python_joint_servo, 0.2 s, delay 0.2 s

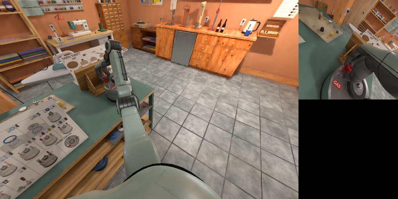R joints -40 68 62 28 -102 -37, 584 557 211, 0 0 -100, 2 100 0, 22, tips 19 33 148, 31 74 149, 8 75 149, -13 51 68. Torso joints 455. Base. Head 21 45. Camera 106 29 638, 66 25 -71, 36 -93 0
arm.servo_j([-0.693, 1.183, 1.082, 0.487, -1.778, -0.638])
arm.gripper.move(0.022)
arm.move_thumb(0.019, 0.033, 0.148)
arm.move_index(0.031, 0.074, 0.149)
arm.move_middle(0.008, 0.075, 0.149)
arm.move_ring(-0.013, 0.051, 0.068)
torso.move(0.455)
base.move(0.000, 0.000, 0.000)
head.move(0.368, 0.787)

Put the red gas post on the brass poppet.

arm.servo_j([-0.694, 1.163, 1.092, 0.485, -1.770, -0.641])
arm.gripper.move(0.007)
arm.move_thumb(0.019, 0.045, 0.145)
arm.move_index(0.030, 0.069, 0.148)
arm.move_middle(0.008, 0.067, 0.146)
arm.move_ring(-0.013, 0.051, 0.067)
